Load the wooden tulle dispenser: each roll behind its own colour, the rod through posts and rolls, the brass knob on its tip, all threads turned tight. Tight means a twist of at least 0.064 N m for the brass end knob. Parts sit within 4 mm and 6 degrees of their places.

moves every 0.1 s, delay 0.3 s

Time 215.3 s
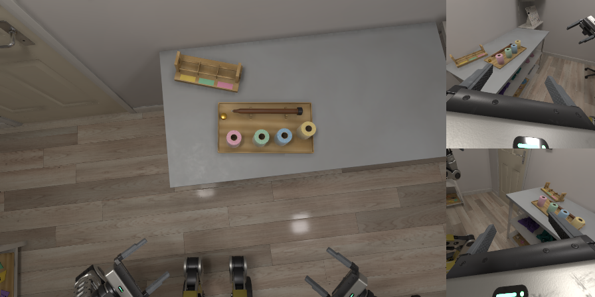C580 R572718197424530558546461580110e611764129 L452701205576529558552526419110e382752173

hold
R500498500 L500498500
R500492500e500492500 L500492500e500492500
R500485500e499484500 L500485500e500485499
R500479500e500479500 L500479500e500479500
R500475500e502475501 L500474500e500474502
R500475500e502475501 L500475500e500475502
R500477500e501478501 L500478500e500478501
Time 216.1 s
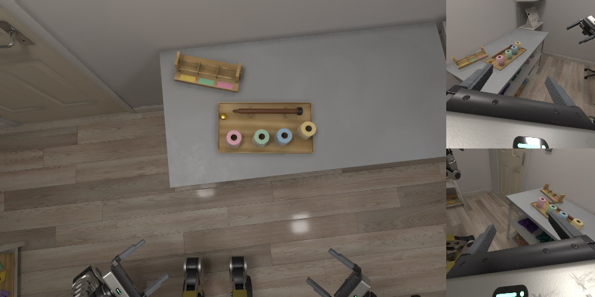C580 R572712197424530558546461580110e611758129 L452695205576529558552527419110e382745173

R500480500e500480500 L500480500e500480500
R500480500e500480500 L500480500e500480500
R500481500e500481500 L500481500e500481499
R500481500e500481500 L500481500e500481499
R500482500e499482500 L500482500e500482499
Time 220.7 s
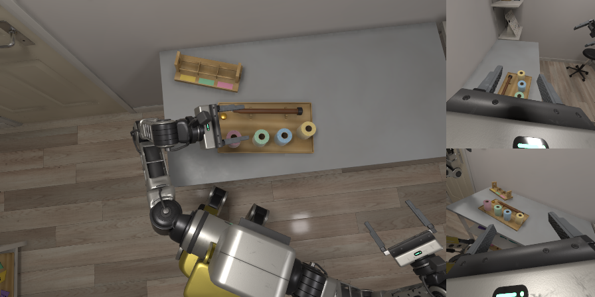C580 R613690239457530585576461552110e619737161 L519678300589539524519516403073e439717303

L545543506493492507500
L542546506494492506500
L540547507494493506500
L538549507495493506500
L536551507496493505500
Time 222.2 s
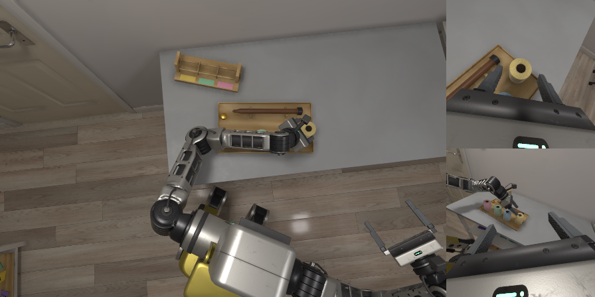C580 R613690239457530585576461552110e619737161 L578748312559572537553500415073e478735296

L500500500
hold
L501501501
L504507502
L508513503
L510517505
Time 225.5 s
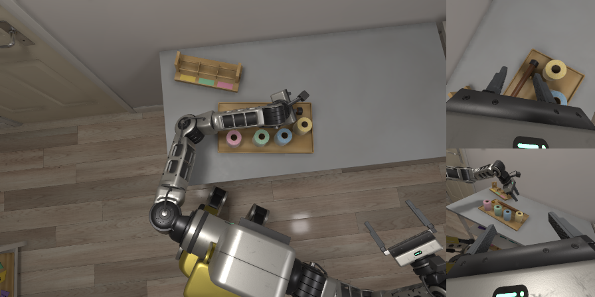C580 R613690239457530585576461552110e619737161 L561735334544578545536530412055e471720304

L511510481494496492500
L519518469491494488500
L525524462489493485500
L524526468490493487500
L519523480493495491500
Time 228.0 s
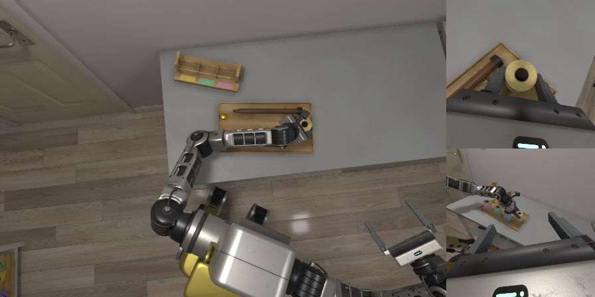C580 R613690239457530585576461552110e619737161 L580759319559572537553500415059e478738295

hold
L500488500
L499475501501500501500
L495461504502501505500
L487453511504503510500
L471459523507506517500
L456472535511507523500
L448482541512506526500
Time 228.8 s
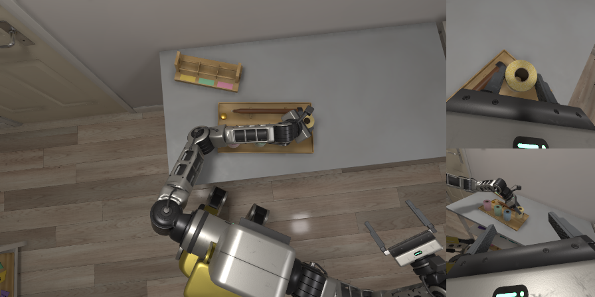C580 R613690239457530585576461552110e619737161 L577743322554575538551507414059e480728299

L445487541511505526500
L444490541509504525500e481479508
L443493540508502524500e481483506
L442494539507501524500e481483505
L441495538505500523500e481484504
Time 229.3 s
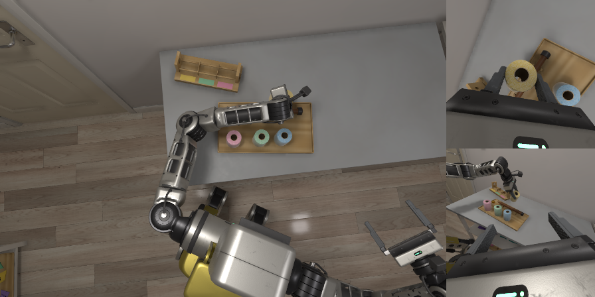C580 R613690239457530585576461552110e619737161 L546733345518585550526545415059e471712306

L441496536503499522500e480489502
L440497535502499522500
R500501500 L439499534501498522500
L439501532499497522500
L439503530496497521500
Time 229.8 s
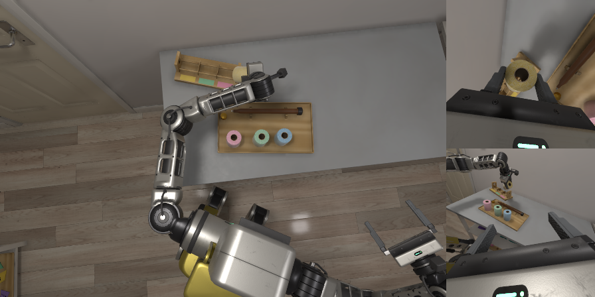C580 R613690239457529585576461552110e619737161 L516730363484581556506557418059e460704307

L439505528494497521500
L439509526492497520500
L442513523490497519500
L455518516490498516500
L470521509493499513500
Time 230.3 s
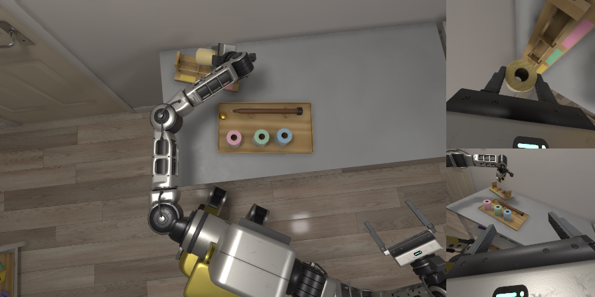C580 R613691239457530585576461552110e619737161 L482733379450573547489548413059e454701307

L485518504496500508500
L495512502498500504500
L500506500
L501502500
hold
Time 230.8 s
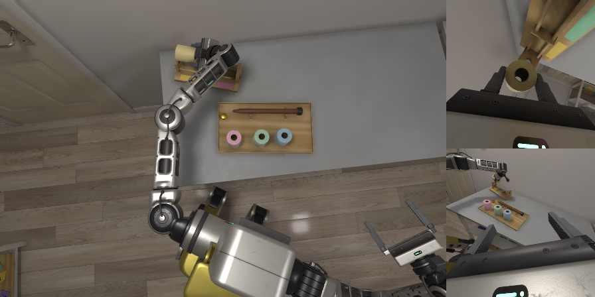C580 R613690239457530585576461552110e619737161 L466742384434566537482534408059e457704307

hold
L502507500
L502516501
L500525501500501500500
L499529501
L498526501
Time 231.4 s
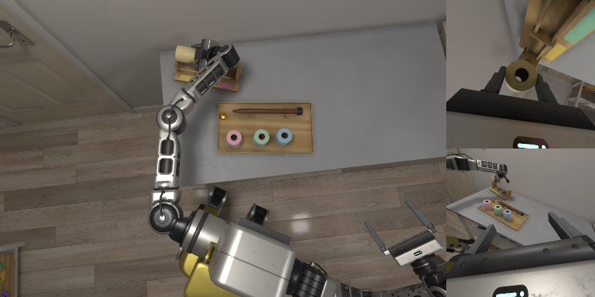C580 R613690239457530585576461552110e619737161 L467745384434566537482534408059e459706307

L500521500
L500515500
L500510500
hold
hold
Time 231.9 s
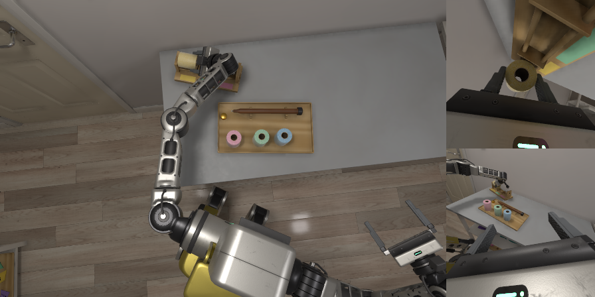C580 R613691239457530585576461552110e619737161 L467758384435566537482534408059e460712307

L500501500
hold
L500501500500500500514
hold
hold
hold
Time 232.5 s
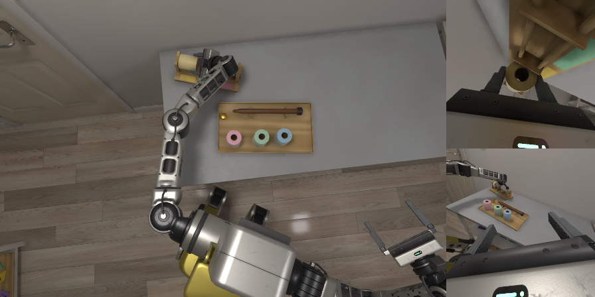C580 R613691239457530585576461552110e619737161 L467760384434566537482534408059e460712307

hold
hold
L499489496
L499477492
L498464487501499498500
L499457481502499496500
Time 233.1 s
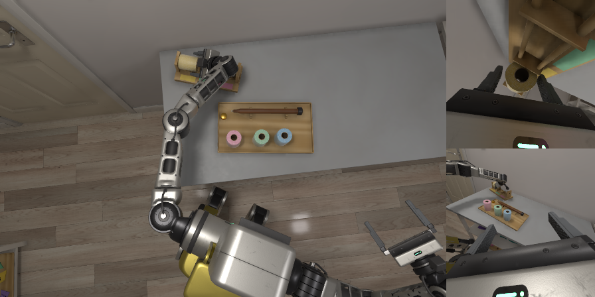C580 R613691239457530585576461552110e619737161 L467758384434566537481534408073e459712307

L508463470505498488500e462480497
L519475460509496479500
L526486454511496474500
L532494451511496472500e466498491
L536500449510496471500e473499491
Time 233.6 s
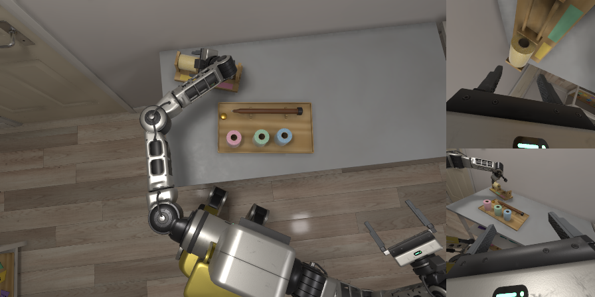C580 R613691239457530585576461552110e619737161 L470740370446573542491544411073e441703306

L539503448508497471500e479507492
L541505448506498470500
L543504448504498469500
L544504447501499469500
L545505448499499469500
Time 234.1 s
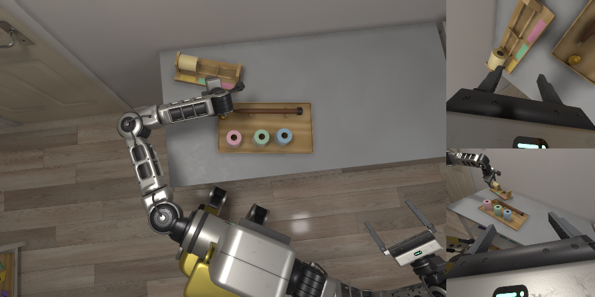C580 R613691239457530585576461552110e619737161 L490739343487583555524556421073e427705301

L546506450497498469500
L546507452496497470500
L545508456494496471500
L544511462493496472500e517526501
L537514474493496476500
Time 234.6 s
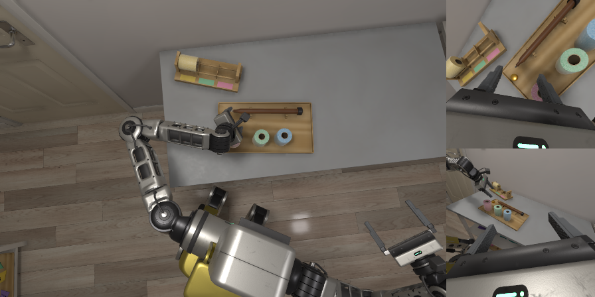C580 R613690239457530585576461552110e619737161 L517742313536576555557529423073e429714301

L528517486494496482500
L517515495497498489500
L509510500499499495500
L503505502
hold
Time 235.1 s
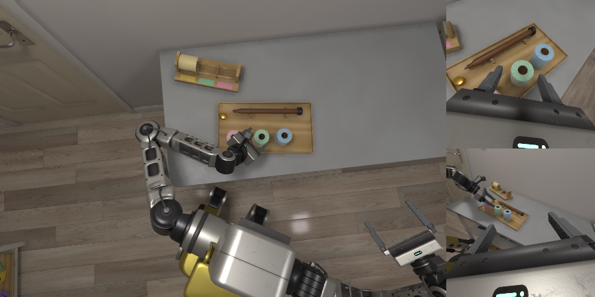C580 R613691239457530585576461552110e619737161 L533749303556565551566501425073e435728299

hold
hold
L503507503
L506514506
L508518507
L508518507
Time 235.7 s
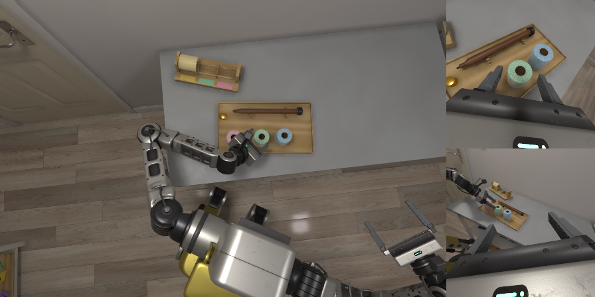C580 R613691239457530585576461552110e619737161 L534750304557564551567500426073e436730299

L506513505
L503507502
L501503501
hold
hold
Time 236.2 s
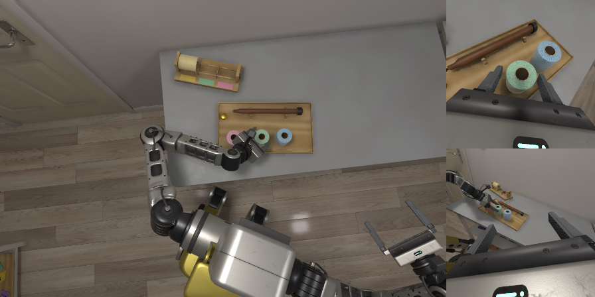C580 R613691239457530585576461552110e619737161 L537759307557564551567500426073e437733298

L500500500500500500482
hold
hold
hold
hold
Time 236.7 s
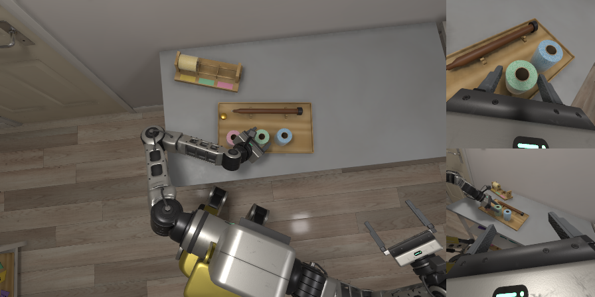C580 R613691239457530585576461552110e619737161 L537759307557564551567500426059e437733298

L500500500500500499495
hold
L500500500500500500500
hold
L500498500
L500488500
L500476501500501501500e503485508
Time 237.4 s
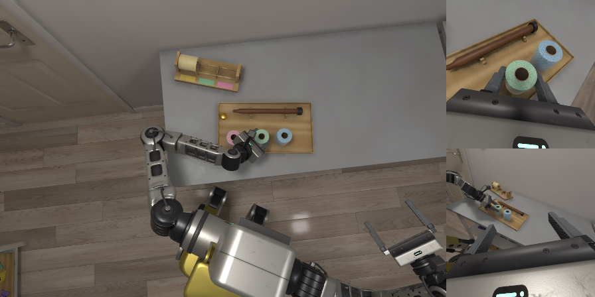C580 R613691239457530585576461552110e619737161 L537759307557564551567500426059e437733297

L497465507501502506500
L494459516502504512500
L488466530502506520500
L482476544503508526500
L476483551503508529500
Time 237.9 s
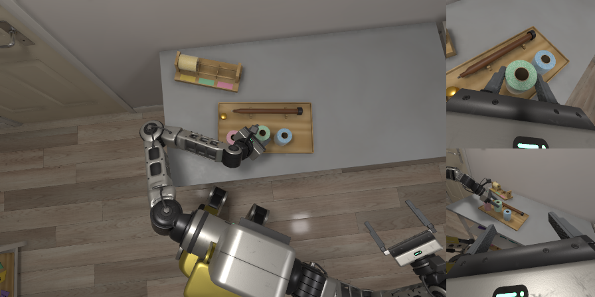C580 R613691239457530585576461552110e619737161 L536745310553568550564507423059e439723302

L473486553502508530500
L471488554501507530500
L468490555501507530500
L465492554500506531500
L462494553499505531500
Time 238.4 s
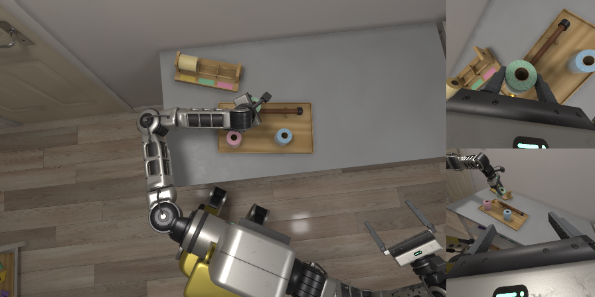C580 R613690239457530585576461552110e619737161 L523735338517586547539538416059e444705306

L461497551498505531500
L460500550496505530500
L459506546495505530500
L461512541494505529500
L469519531495504524500
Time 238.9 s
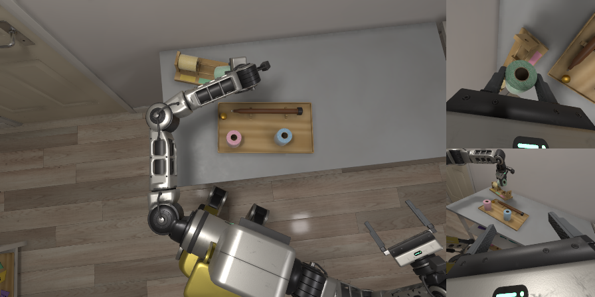C580 R613690239457530585576461552110e619737161 L499732369467585542501545411059e456696307

L478523520496503517500
L489520510498503510500
L496514503500502505500
hold
L500502500500500501500
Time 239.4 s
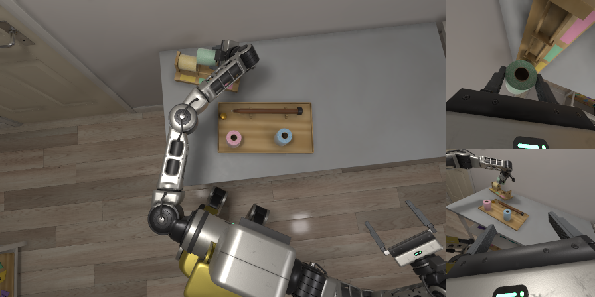C580 R613691239457530585576461552110e619737161 L487741380443574537483534407059e469699306

hold
hold
L500510500
L501520500
L501526501
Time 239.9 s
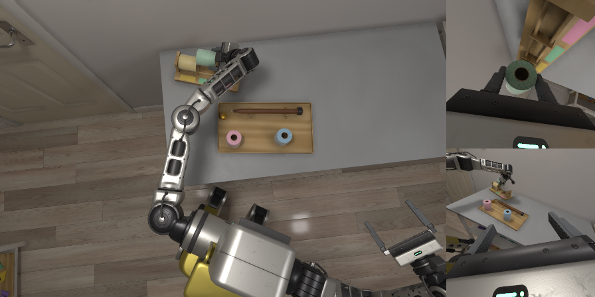C580 R613691239457530585576461552110e619737161 L487742380442572538482534408059e470700306

L501528500
L500525500
L500519500
L500513500
L500509500
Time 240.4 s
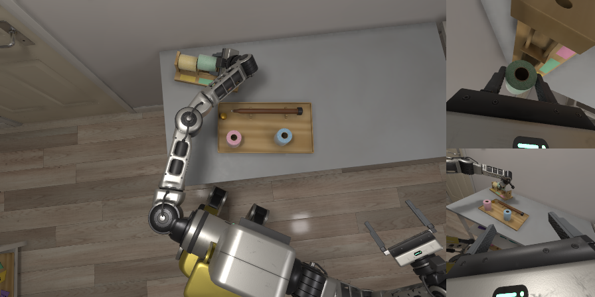C580 R613691239457530585576461552110e619737161 L487756381442572538482534408059e472707306

L500504500
hold
hold
L500500500500500500514
hold
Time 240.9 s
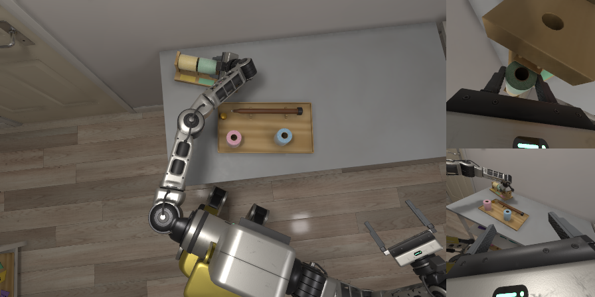C580 R613691239457530585576461552110e619737161 L487760381442572538482534408059e472709306

hold
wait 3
L499491497
L498480493
L498466488500500499500
L498458483500500497500
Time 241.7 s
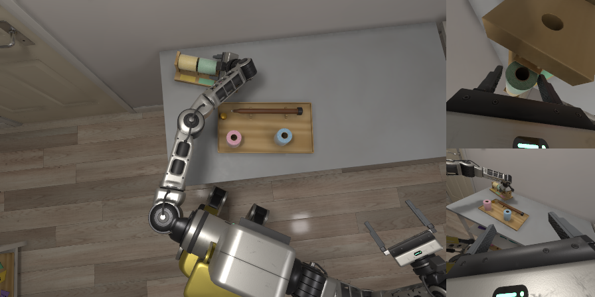C580 R613691239457530585576461552110e619737161 L487759380442572538482534408073e471708306

L499461477501500488500
L501470472502501478500
L503481467503501472500
L506489463502502471500
L508496460500503471500
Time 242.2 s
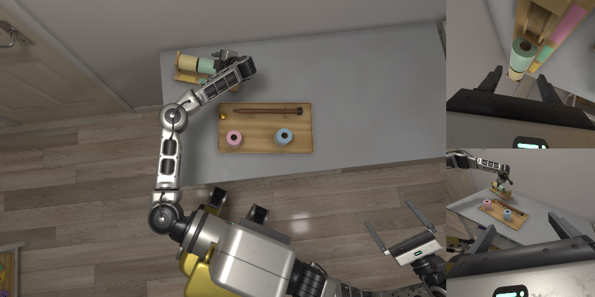C580 R613691239457529585576461552110e619737161 L487741371452578540486538408073e451698307

L508500458499503470500
L508503456497503470500
L510505454495504471500
L511506452494504471500
L511508451493504471500
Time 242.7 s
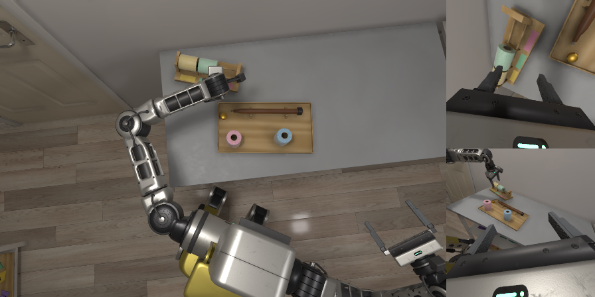C580 R613691239457529585576461552110e619737161 L490736350502590543504543410073e421702298

L511511451491504471500
L511512450489503471500
L512513452489502472500
L513515455489502474500
L512515465490502478500
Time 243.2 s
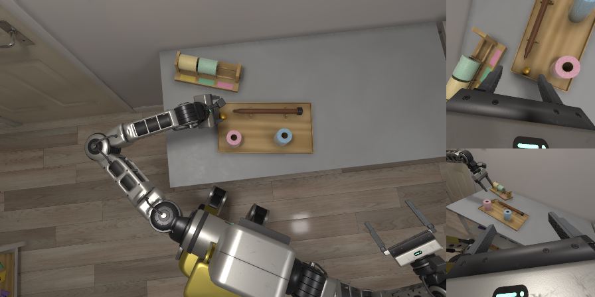C580 R613690239457530585576461552110e619737161 L496741320556578529518523404073e399705279

L510513476492501483500
L508511487495500489500
L505508495498500495500
L502504499499500498500
L501502500
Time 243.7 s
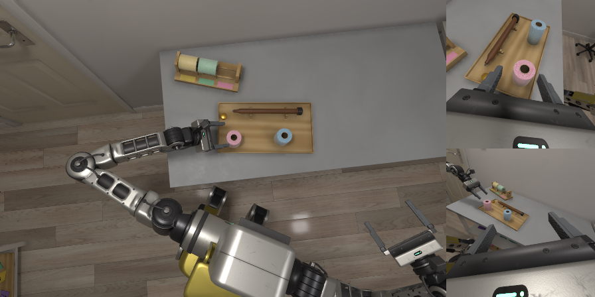C580 R613690239457530585576461552110e619737161 L502748304580557518520502402073e392704269

hold
L500500500
L500501500
L505508501
L511518502
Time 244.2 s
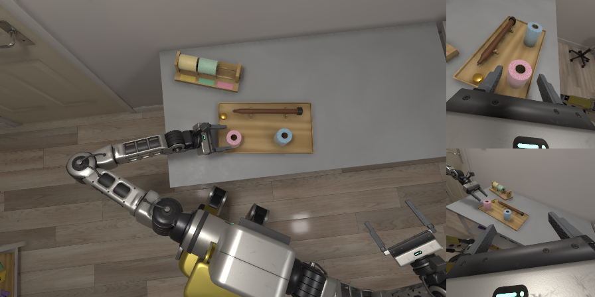C580 R613691239457530585576461552110e619737161 L503750304582554517520500402073e392705269

L514525503
L515526503
L512520502
L507512501
hold
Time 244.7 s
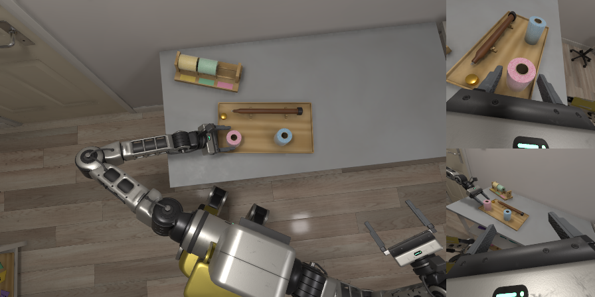C580 R613691239457530585576461552110e619737161 L510761305582554517520500402073e397711276

L500501501
hold
L500500500500500500482
hold
hold
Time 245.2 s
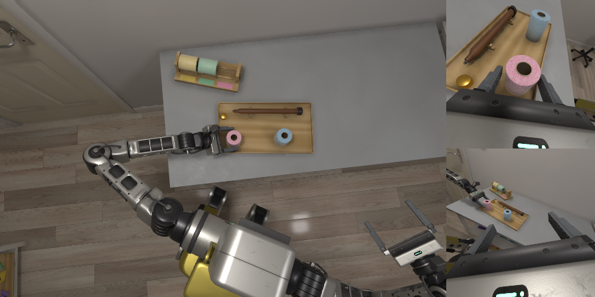C580 R613691239457530585576461552110e619737161 L511763305582554517520500402073e398713277

hold
L500500500500500500495
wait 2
L500488500
L500476501499499500500
L500465504496496499500
L501460507491492498500
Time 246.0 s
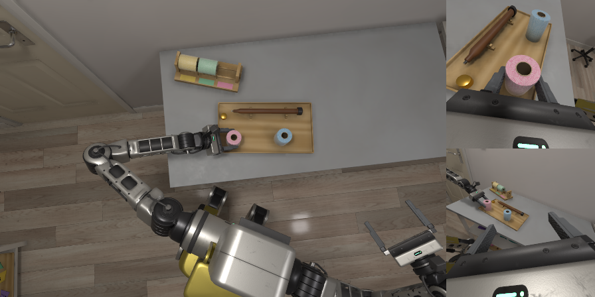C580 R613691239457530585576461552110e619737161 L511761305582554517520500402059e398713277

L501465516485486498500
L501474524480481497500e505494508
L501481529479479496500
L501484532479479496500
L500486533478479496500
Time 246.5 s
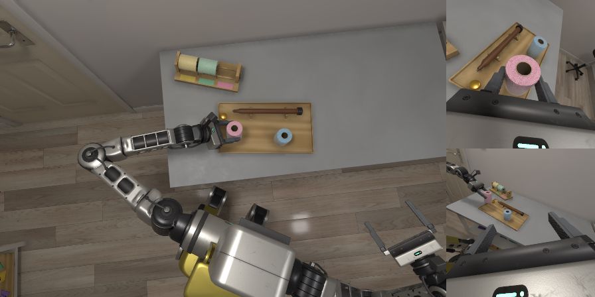C580 R613691239457530585576461552110e619737161 L511743312580556522540478411059e398708278

L499487533478479496500
L498489532479479496500
L497491532479479496500
L497492533478479496500
L497493533478479496500
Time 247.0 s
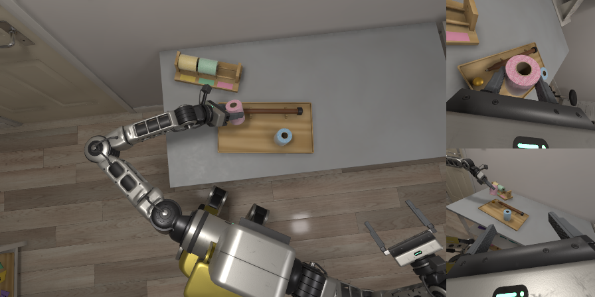C580 R613690239457530585576461552110e619737161 L510735330574561529565444450059e404708285

L496495533479479496500
L495496533479479496500
L494498532478479496500
L494499532478479496500
L494501532479480496500
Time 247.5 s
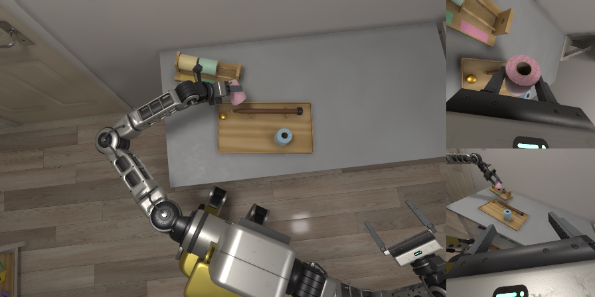C580 R613690239457530585576461552110e619737161 L508732348567567530569428505059e412708292

L493503531479480497500
L492505530478479497500
L492507529479479496500
L492511527479479496500
L492514525480480497500
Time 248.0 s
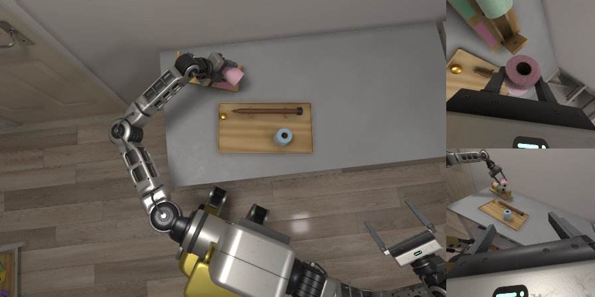C580 R613691239457530585576461552110e619737161 L504733367561575525548440564059e423707299

L494515520483484497500
L496515513487487498500
L497513507492492499500
L499510503496496499500
L500505501498498500500
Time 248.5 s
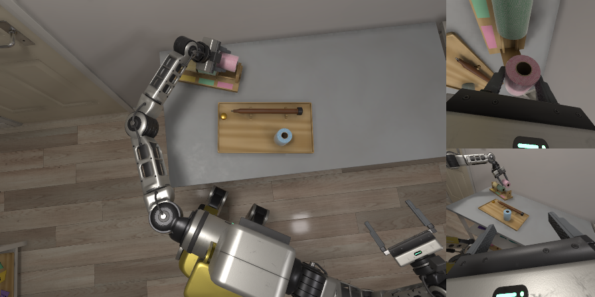C580 R613691239457530585576461552110e619737161 L501740377559578519522462590059e435708304

hold
hold
hold
L500507500
L501516500
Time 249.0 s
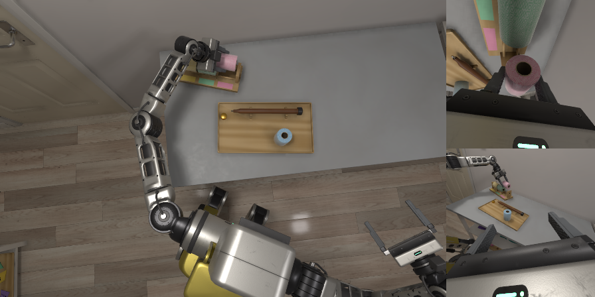C580 R613691239457530585576461552110e619737161 L501743378559579518518466592059e436708304

L502525500
L502529499
L501526499
L501520500
L501514500
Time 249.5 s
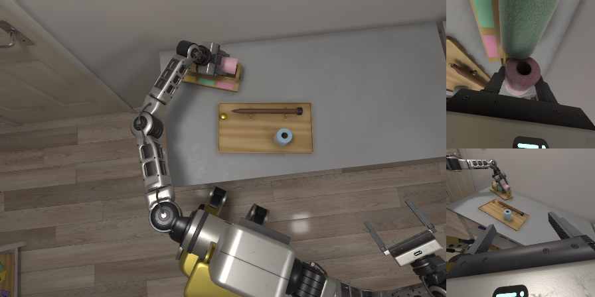C580 R613691239457530585576461552110e619737161 L501754378559579518518466592059e436713304

L500510500
L499505500
hold
hold
L500500500500499500514
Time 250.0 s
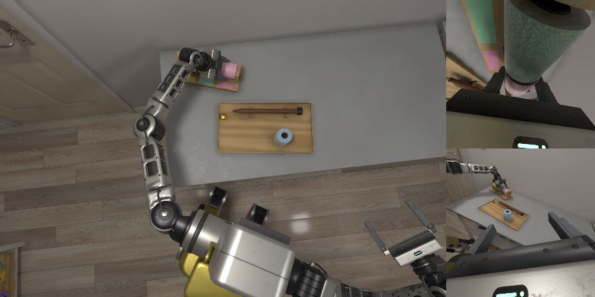C580 R613690239457530585576461552110e619737161 L501760378559579518518466592059e437716303

hold
hold
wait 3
L499490497
L498478492e487487498
L498464486499500500500
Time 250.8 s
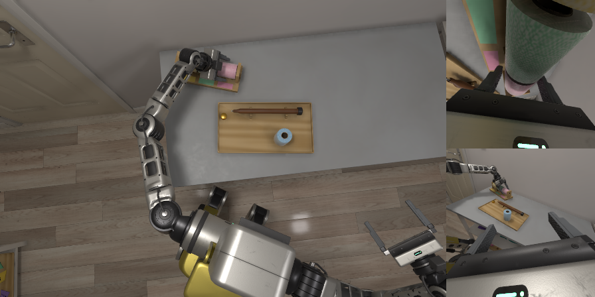C580 R613691239457530585576461552110e619737161 L501760378559579518517466592073e436716303

L502458480497500500473
L517471468489501501500
L534490457481501501500
L546503454480499500500
L548508457484497500500
